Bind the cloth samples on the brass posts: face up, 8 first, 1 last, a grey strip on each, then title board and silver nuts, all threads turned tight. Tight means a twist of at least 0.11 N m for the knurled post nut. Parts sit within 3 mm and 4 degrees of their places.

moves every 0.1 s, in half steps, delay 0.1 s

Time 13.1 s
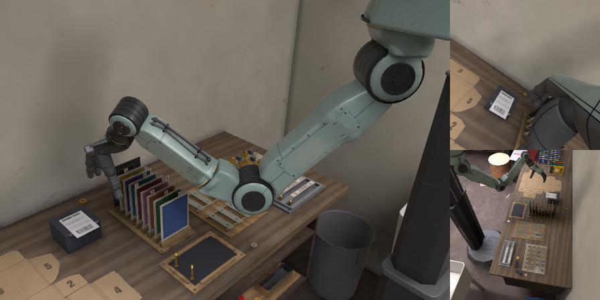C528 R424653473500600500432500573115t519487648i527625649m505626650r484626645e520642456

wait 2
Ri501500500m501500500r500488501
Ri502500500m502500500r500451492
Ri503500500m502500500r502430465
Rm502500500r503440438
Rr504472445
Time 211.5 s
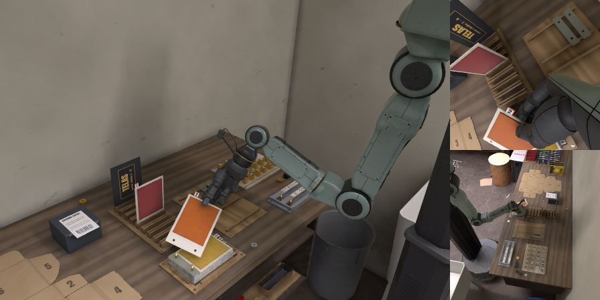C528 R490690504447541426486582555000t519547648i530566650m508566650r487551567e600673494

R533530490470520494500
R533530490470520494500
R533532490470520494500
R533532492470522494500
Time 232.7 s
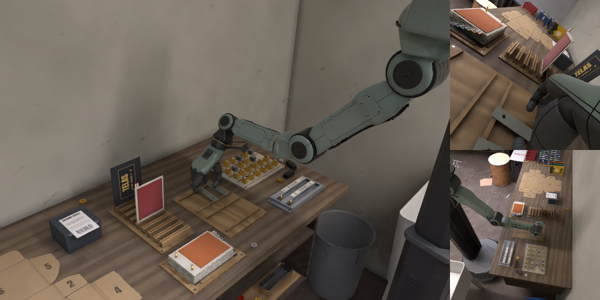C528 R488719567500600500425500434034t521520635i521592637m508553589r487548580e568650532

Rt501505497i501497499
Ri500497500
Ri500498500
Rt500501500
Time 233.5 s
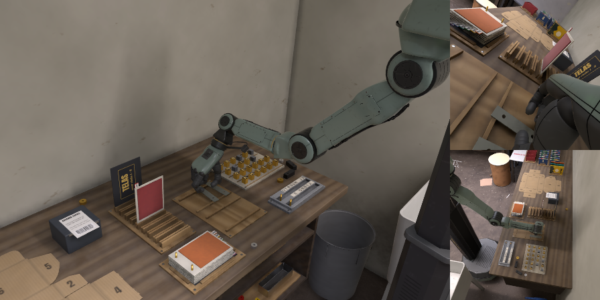C528 R488719567500600500425500434018t522530628i523581630m508553589r487548580e569650532

Rt500500501i500502501m500500501
R500504500
R500510500
R500516500
R500520502
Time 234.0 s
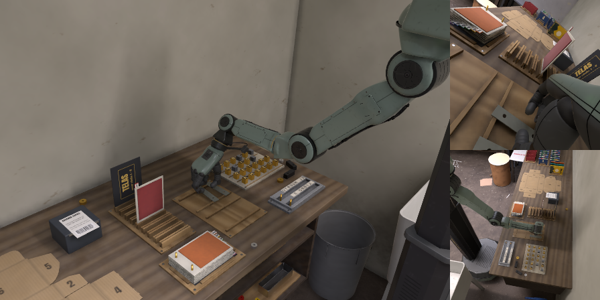C528 R488720567500600500425500434017t522531629i523581630m508552590r487548579e568650532

R500522502
R500518500
R500512500502502500500
hold
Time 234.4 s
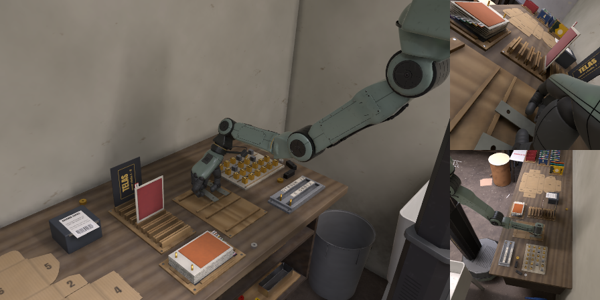C528 R487725567500600500425500434017t522531629i523581630m508552590r487548579e568649533

R502500498500500500500
hold
R500500500
Rt500504500i500497500
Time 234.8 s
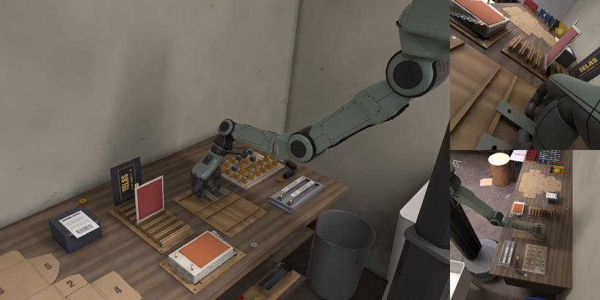C528 R488725567500600500424500434017t522531629i523581630m508552590r487548579e568650533

Rt500505500i500495500
hold
Rt500503500i501495500
Ri501495500
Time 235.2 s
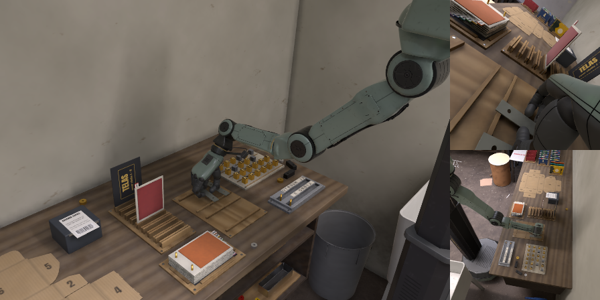C528 R487725567500600500424500434010t522535629i523577630m508552590r487548579e568649533

Ri501495500
Rt500498500i500499500
Rt500501499i500498499m500500498r500500499
Rt500503498i500498498m500499496r500500497
